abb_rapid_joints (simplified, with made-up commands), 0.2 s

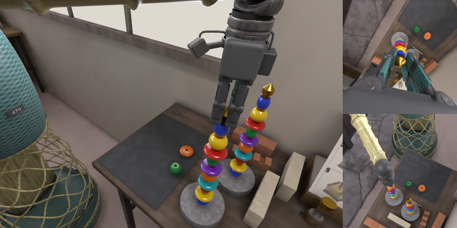R joints 124 10 58 56 132 92 35, 905 -12 382, -1 0 -100, -3 100 0, 25. Torso joints 556. Camera 895 -329 605, -24 75 -61, 94 33 3
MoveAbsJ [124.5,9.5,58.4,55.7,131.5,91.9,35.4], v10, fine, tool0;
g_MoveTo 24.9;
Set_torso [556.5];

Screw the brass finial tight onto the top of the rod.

MoveAbsJ [126.0,8.5,54.3,55.8,134.6,90.1,61.1], v100, fine, tool0;
g_MoveTo 0.0;
